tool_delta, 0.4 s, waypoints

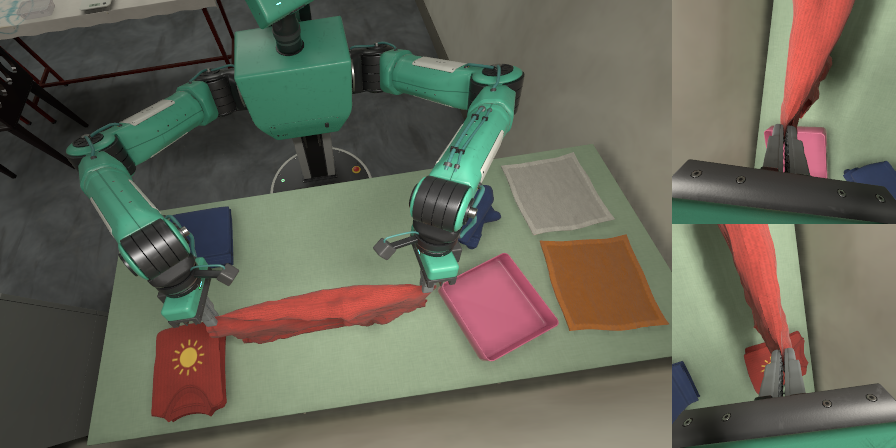R -286 599 70, 5 93 -37, 13 -38 -92, 3. L 140 597 130, 5 93 -38, -12 38 92, 4. Base. Camera 947, -6 91 40, 100 6 0

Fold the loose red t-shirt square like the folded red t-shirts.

R501454513501500500497 L500545512500500500499 B500500500
